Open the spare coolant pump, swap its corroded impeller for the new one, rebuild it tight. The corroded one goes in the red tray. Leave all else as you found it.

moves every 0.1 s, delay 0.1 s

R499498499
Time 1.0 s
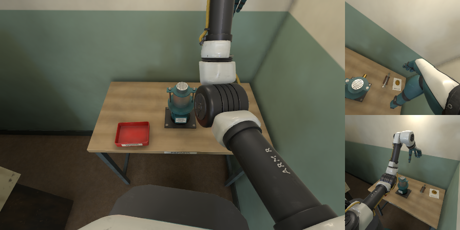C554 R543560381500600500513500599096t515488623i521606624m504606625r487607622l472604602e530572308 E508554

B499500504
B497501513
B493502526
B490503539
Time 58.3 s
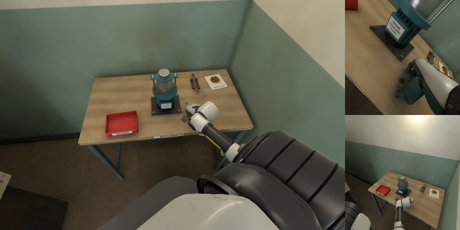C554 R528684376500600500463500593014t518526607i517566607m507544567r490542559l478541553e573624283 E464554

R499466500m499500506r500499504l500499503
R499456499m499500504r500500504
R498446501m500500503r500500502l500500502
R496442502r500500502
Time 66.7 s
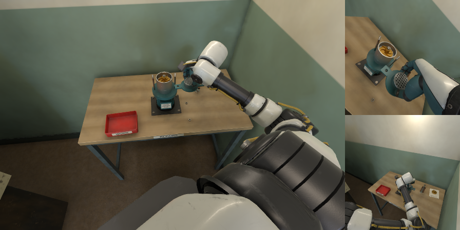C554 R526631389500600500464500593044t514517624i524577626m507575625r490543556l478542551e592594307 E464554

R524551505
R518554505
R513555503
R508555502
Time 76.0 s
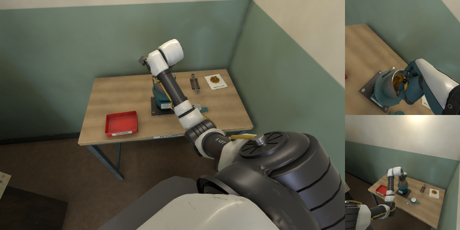C554 R491631402500600500471500596007t518531606i518563608m506543574r490540566l478539560e529616314 E464554

R525498498
R517498488t496503498
R494499483
R477498487
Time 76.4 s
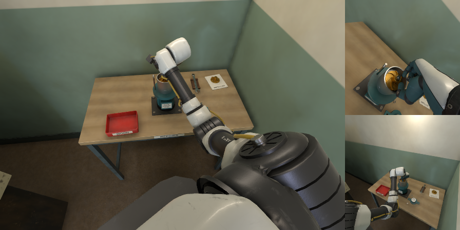C554 R498631401500600500472500596007t517531606i518563608m506543574r490540566l478539560e535618312 E464554

R474498499
R482499509i501496498
R506498514
R523498511
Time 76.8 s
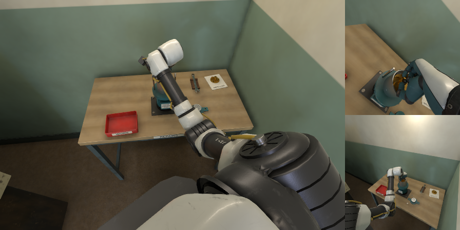C554 R491631402500600500471500596007t517531606i518563608m506543574r490540566l478539560e529616314 E464554

R526498498
R516498488
R493499483
R476498487
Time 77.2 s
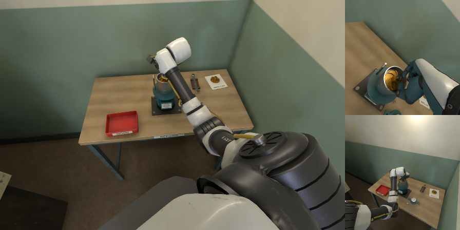C554 R498631401500600500472500596007t517531606i518563608m506543574r490540566l478539560e535618312 E464554

R474498499
R483499509
R506498514
R523498511
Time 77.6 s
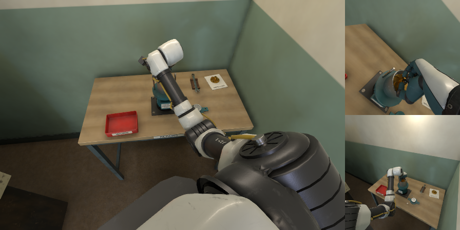C554 R491631402500600500471500596007t517531606i518563608m506543574r490540566l478539560e529616314 E464554

R525498498
R517498488
R493499483t499501500
R477498487
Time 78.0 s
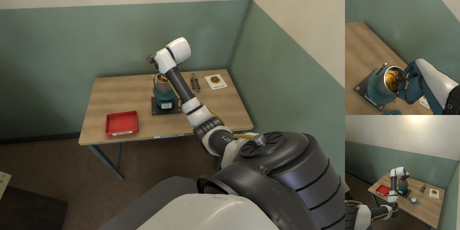C554 R498631401500600500472500596007t517531606i518563608m506543574r490540566l478539560e535618312 E464554

R474498499
R483499509
R506498514
R523498510
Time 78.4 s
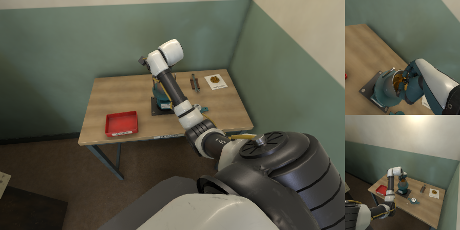C554 R491631402500600500471500596007t517531606i518563608m506543574r490540566l478539560e529616314 E464554

R525498498
R516498489
R493499483
R476497487
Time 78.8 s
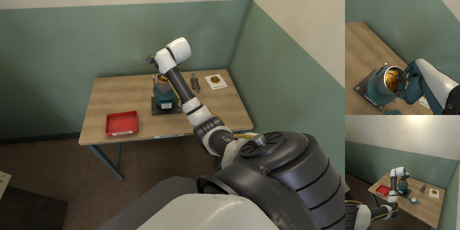C554 R498631401500600500472500596007t517531607i518563608m506543574r490540566l478539560e535618312 E464554

R475497499
R483499509
R506498514
R523498510
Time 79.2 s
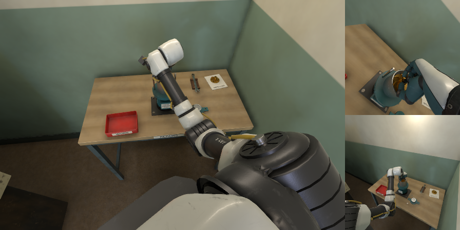C554 R491631402500600500471500596007t517531607i518563608m506543574r490540566l478539560e529616314 E464554

R525498498
R516498488
R493499484
R477498487
